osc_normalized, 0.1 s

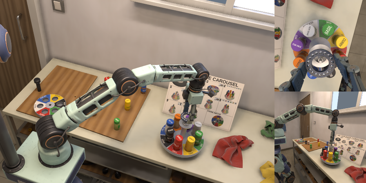R 471 -502 242, -1 0 -100, -90 -44 1, 68. Base. Camera -556 -506 1302, 70 19 -68, 32 -94 6

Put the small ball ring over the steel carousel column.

[-0.001, -0.002, -0.063, 0.000, 0.000, 0.000, 0.10, 0.000, 0.000, 0.000]
